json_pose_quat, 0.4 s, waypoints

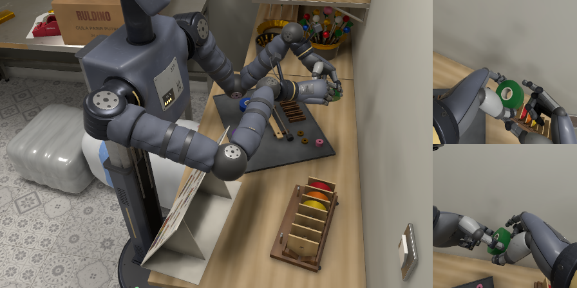R 516 282 331, 27 68 -69, 90 7 42, 56, tips 16 -1 124, 15 95 125, 6 44 74, -10 40 66, -22 39 60. L 516 309 317, 38 -75 -55, -68 -62 38, 72, tips 15 -6 125, 23 -95 128, 7 -90 125, -10 -43 56, -22 -42 51. Base. Camera 698 -834 1170, -33 64 -69, 90 43 -4
{"right": {"position": [0.516, 0.282, 0.331], "rotation": [0.112, -0.567, -0.722, -0.380], "gripper": 0.056, "thumb": [0.016, -0.001, 0.124], "index": [0.015, 0.095, 0.125], "middle": [0.006, 0.044, 0.074], "ring": [-0.010, 0.040, 0.066], "little": [-0.022, 0.039, 0.060]}, "left": {"position": [0.516, 0.309, 0.317], "rotation": [0.337, 0.836, -0.273, 0.337], "gripper": 0.072, "thumb": [0.015, -0.006, 0.125], "index": [0.023, -0.095, 0.128], "middle": [0.007, -0.090, 0.125], "ring": [-0.010, -0.043, 0.056], "little": [-0.022, -0.042, 0.051]}, "base": [0.000, 0.000, 0.000]}

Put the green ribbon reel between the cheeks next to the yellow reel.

{"right": {"position": [0.518, 0.288, 0.325], "rotation": [0.116, -0.568, -0.720, -0.381], "gripper": 0.044, "thumb": [0.015, 0.008, 0.124], "index": [0.015, 0.087, 0.125], "little": [-0.021, 0.039, 0.060]}, "left": {"position": [0.516, 0.309, 0.318], "gripper": 0.057, "thumb": [0.016, -0.018, 0.125], "index": [0.023, -0.094, 0.128], "middle": [0.007, -0.079, 0.124], "ring": [-0.010, -0.043, 0.055], "little": [-0.021, -0.041, 0.052]}}
